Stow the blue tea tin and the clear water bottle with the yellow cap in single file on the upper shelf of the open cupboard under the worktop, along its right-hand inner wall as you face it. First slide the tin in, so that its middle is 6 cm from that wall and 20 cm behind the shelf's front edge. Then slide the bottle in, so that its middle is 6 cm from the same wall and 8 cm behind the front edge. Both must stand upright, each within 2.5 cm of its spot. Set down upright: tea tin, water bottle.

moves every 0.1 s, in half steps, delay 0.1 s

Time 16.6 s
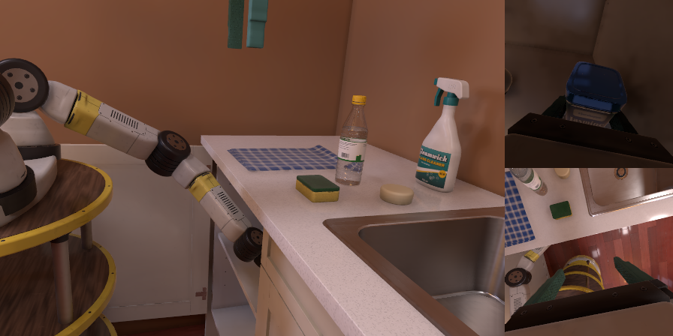C515 R496493411500600500530500404110e411426390 L565654486586551505506500400074e443565512

hold
hold
L498500499
L498502499501500498512
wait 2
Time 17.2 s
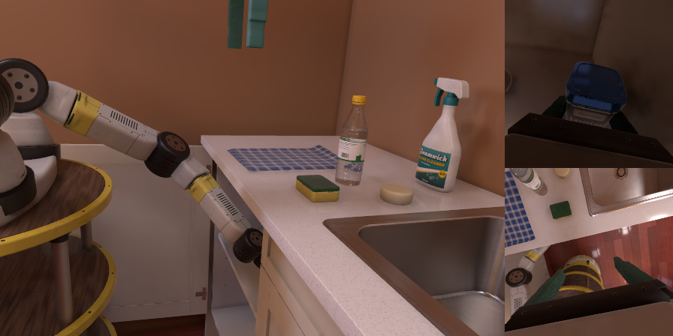C515 R496493411500600500530500404110e411426390 L566654486587550505506500400074e442566511

hold
hold
hold
L488498501
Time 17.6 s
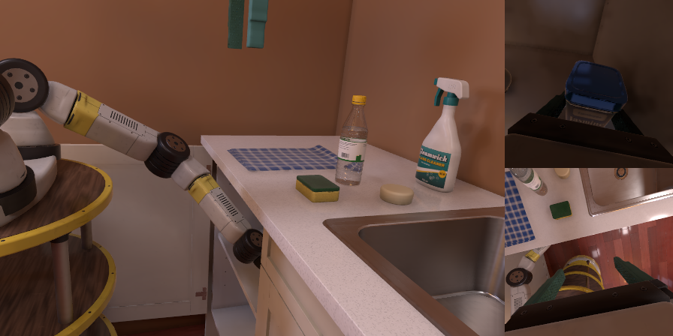C515 R496493411500600500530500404110e411426390 L566654486586550505506500400086e442566511

L473496499
L454494498
L432494495
L415492493
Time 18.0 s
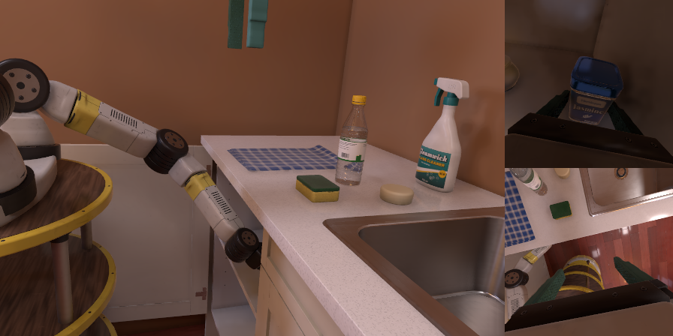C515 R496493411500600500530500404110e411426390 L555654486586550505506500400086e439565520

L405486490500504500500
L404476485500508500500
L407464479500514500500
L412454473500518500500
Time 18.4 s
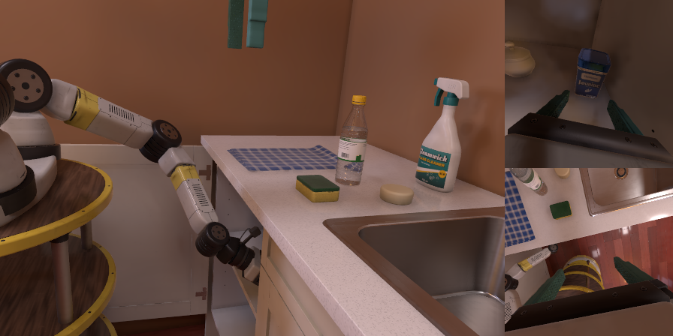C515 R496493412500600500530500404110e411426390 L537649483586550501501500400086e433561531

L419444470500522500500
L422438467498526499500
L423434466498526499500
L425432467500526500500
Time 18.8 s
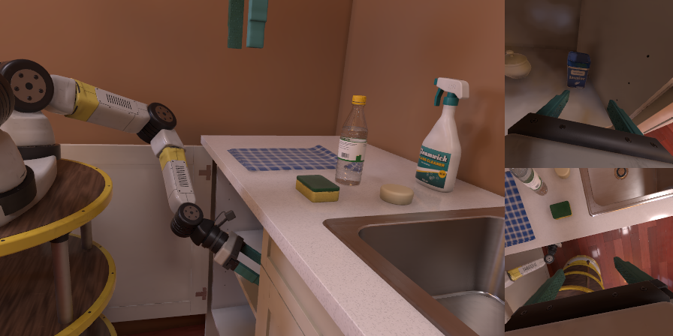C515 R496493412500600500530500405110e411426390 L517635476585550485482500402086e424547547

L428430468500526500500
L431426468500526500500
L432424466500526500500
L434422467500528500500
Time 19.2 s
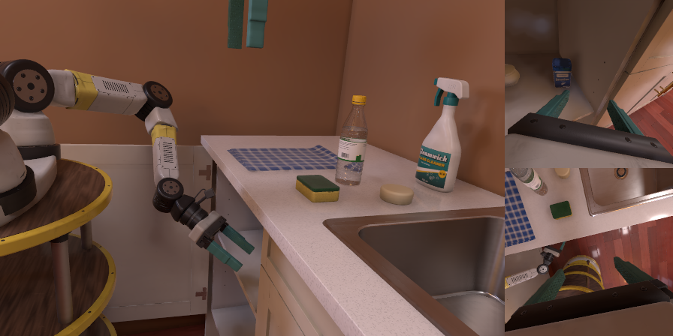C515 R496493412500600500530500404110e411426390 L503621470581550471466500406086e421535552

L436420470500528500500
L439418470498526499500
L439418470498526499500
L443414472498528499500
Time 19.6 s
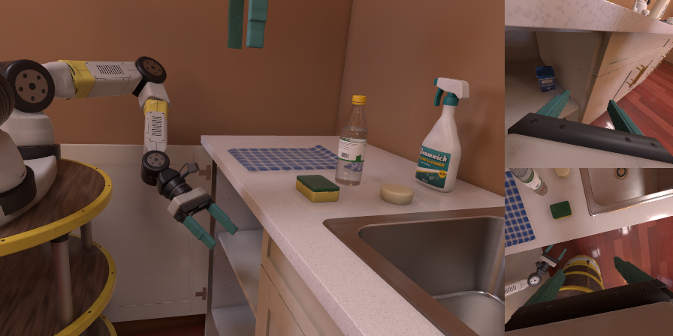C515 R496493412500600500530500404110e411426390 L487601463573550453446500416086e413512558

L449410477498526499500
L456406481497524496500
L466402487497524496500
L481398492496522495500
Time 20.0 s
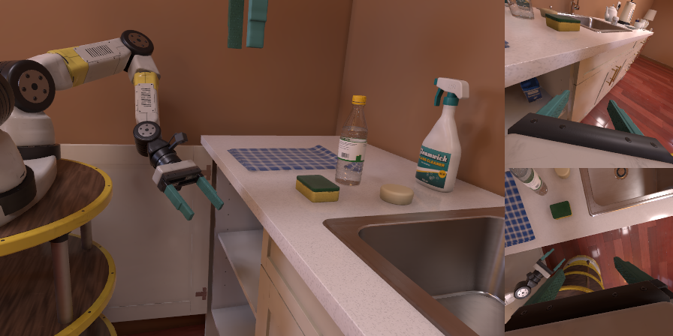C515 R496493412500600500530500404110e411426390 L478584459565549442433500425086e405497560

L496396500494518494500
L511398508492514494500
L531402519493510492500
L550414525493504492504
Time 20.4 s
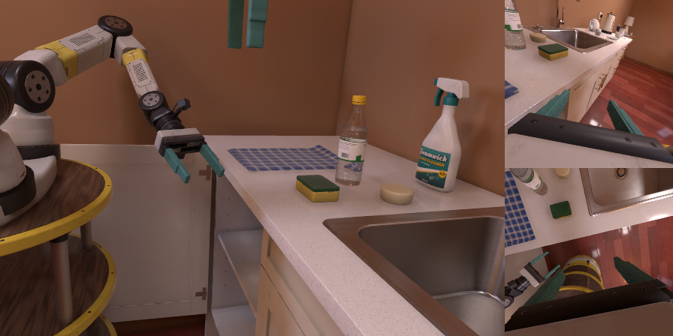C515 R496493412500600500530500404110e411426390 L478562460559544433425500434086e389487562

L571430529494498494500
L585448532495492497508
L592466531495488497500
L597478531497486496512
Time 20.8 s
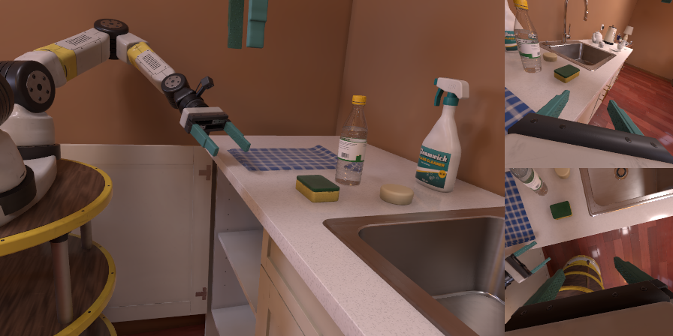C515 R496493412500600500530500405110e411426390 L497548468563540433427499431094e389489563

L598486532501484498500
L598490532501484498504
L597492534501482498500
L597492534500482500504
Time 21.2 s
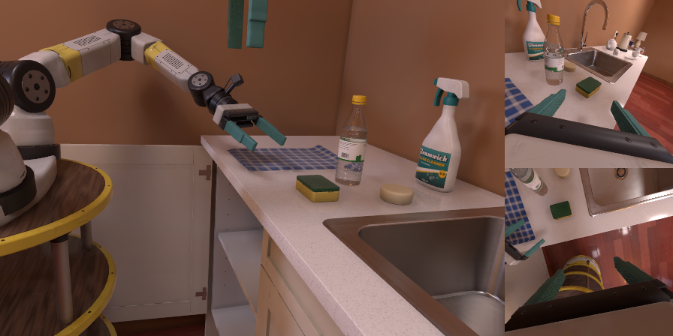C515 R496493412500600500530500404110e411426390 L517546474569539440435500424102e398489560

L597492534500482500500
L592494531501482498503
L581492527501484498500
L563492522500488500500
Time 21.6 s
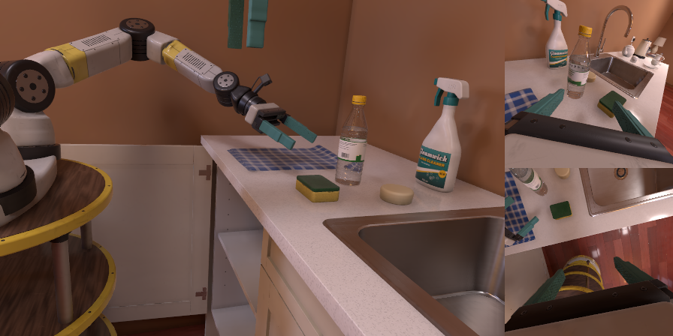C515 R496493412500600500530500404110e411426390 L538544481576539449444500417109e410488553

L543494516502492501500
L525498509503494499500
L510498503
hold
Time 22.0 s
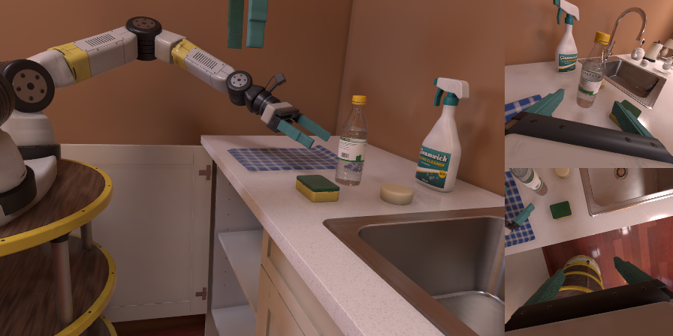C515 R496493412500600500530500404110e411426390 L547544484579539453449500414109e417487549

L497498501
hold
L505500496
L516500488
L531504480
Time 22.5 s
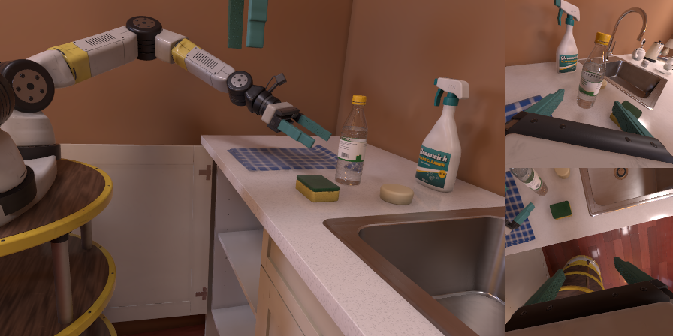C515 R496493412500600500530500404110e411426390 L548544484579539453449500414109e419487548

L545506472
L552506467500500500497
L552504467
L548502469
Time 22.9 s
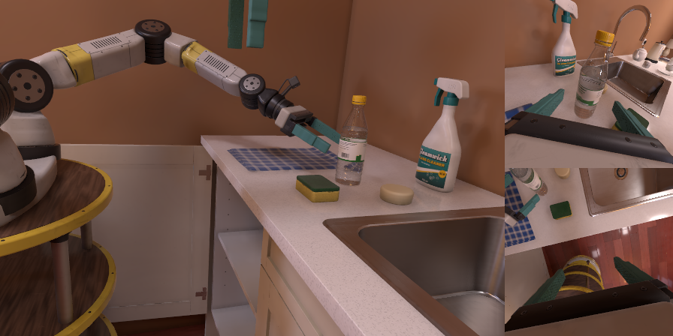C515 R497493412500600500530500405110e411426390 L559545477579539453449500414109e429490540

L546502470
L538502475500500500486
L528500481
L515498490
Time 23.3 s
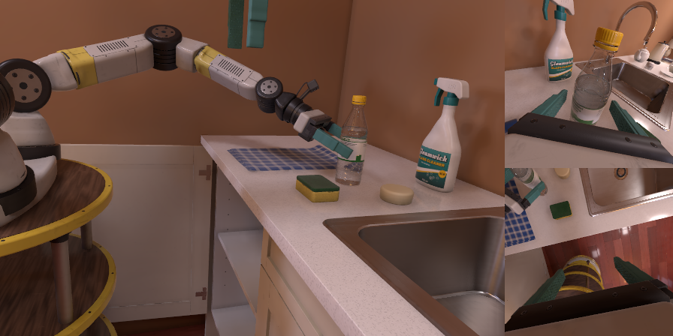C515 R496493412500600500530500404110e410426390 L568546472579540453449500414093e435493535

L505498496
hold
hold
L497498501500498500460
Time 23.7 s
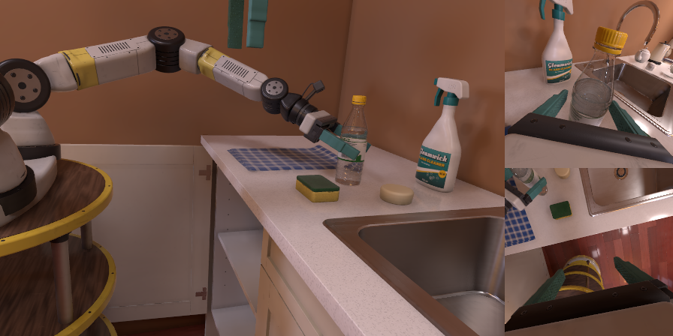C515 R496493412500600500530500404110e410426390 L570546471579539453449500414093e437494533

L497498501500498500460
L496498498500500500460
hold
L497498501501500498460
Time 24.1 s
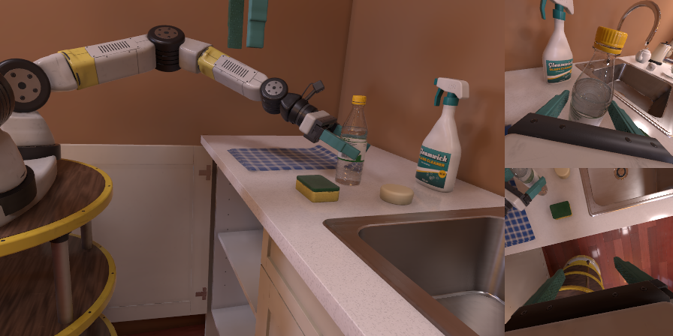C515 R496493412500600500530500404110e411426390 L570546470579540453449500414065e437493532

L497498501501500498490
L497492501500500500490
L499482502500500500490
L498468499501500498490
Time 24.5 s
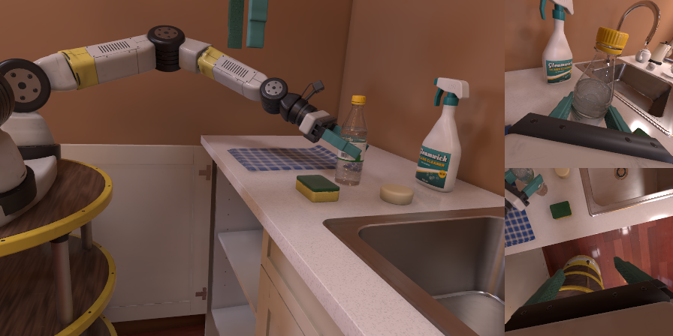C515 R497493412500600500530500404110e411426390 L570546471579540453449500414060e437492532

L498458499
L498456499500500500490
L498462499500500500490
L498474499500500500490
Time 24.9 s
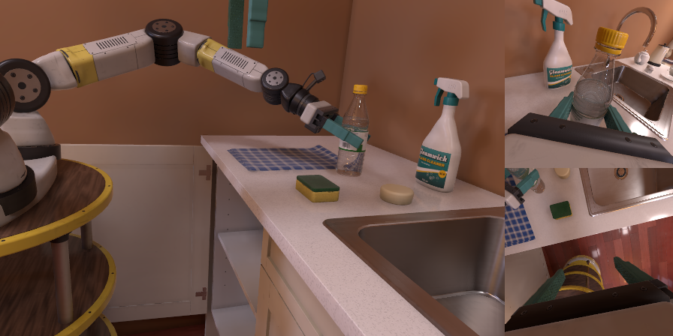C515 R496493412500600500530500404110e410426390 L570538471579539453449500414059e436487531

L497486501
hold
hold
hold
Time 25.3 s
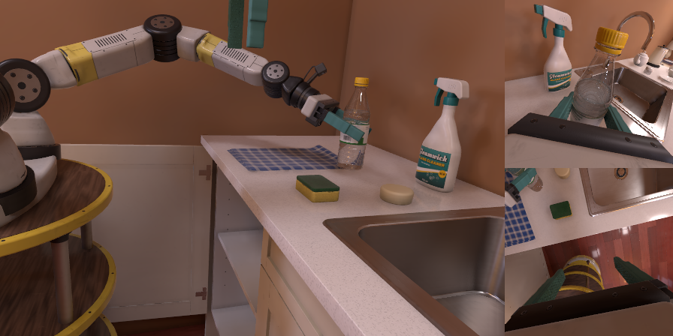C515 R496493412500600500530500404110e410426390 L570536471579540453449500414059e436486531

hold
hold
hold
hold
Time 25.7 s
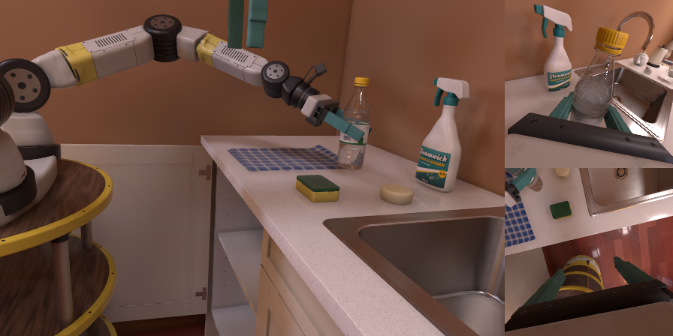C515 R496493412500600500530500404110e410426390 L570536471579540453449500414059e436486531

L496496500
hold
hold
L497498501
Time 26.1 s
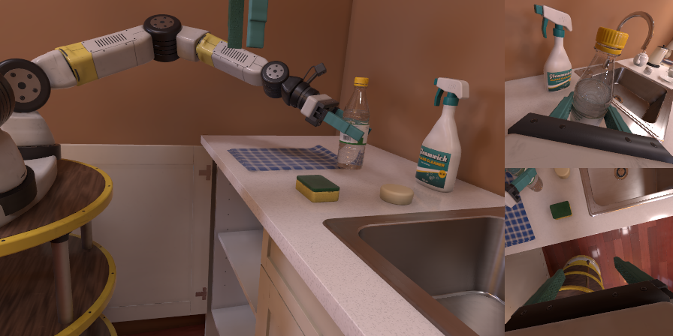C515 R496493412500600500530500404110e410426390 L570536471579540453449500414059e435486531

hold
L494496499
L480494496498502499500
L463492494500504500500
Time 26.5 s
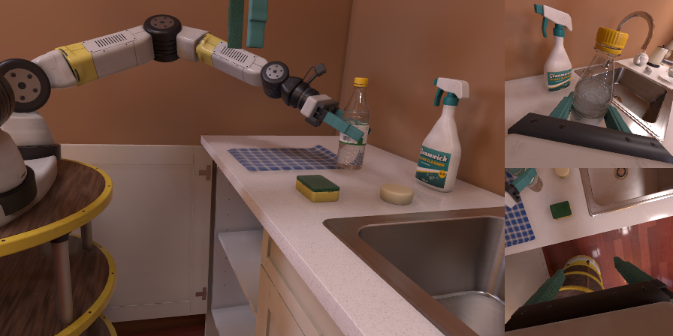C515 R497493412500600500530500404110e410426390 L569536471579539453449500414059e434486532

L439492490500508500500
L418490483500512500500
L405488483500514500500
L397488481500514500500
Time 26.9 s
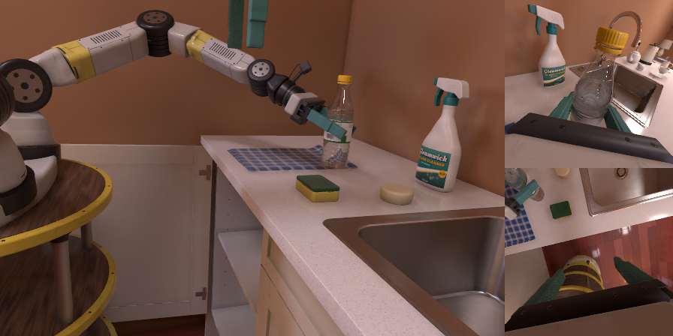C515 R496493412500600500530500404110e411426390 L555534468576539448444500417059e424481540

L395488480500514500500
L393488479500516500500
L393488479500516500500
L393488479498516499500
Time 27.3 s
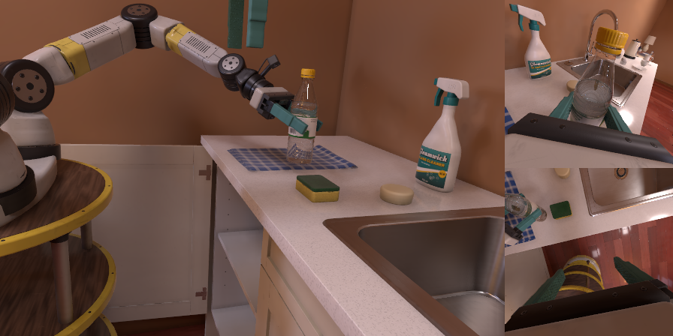C515 R496493412500600500530500404110e411426390 L532532464570540441436500424059e410477549

L394490477498516499500
L393494479500514500500
L393502479500514500500
L396514478500512500500
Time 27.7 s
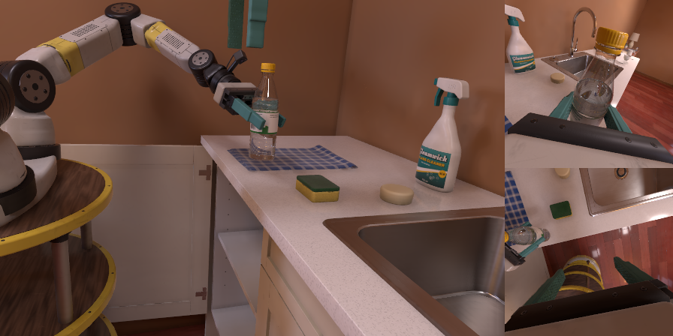C515 R496493412500600500530500404110e411426390 L511531461565539435429500430059e399477554

L404534480500510500500
L412552482
L427568484
L443582488500498500500
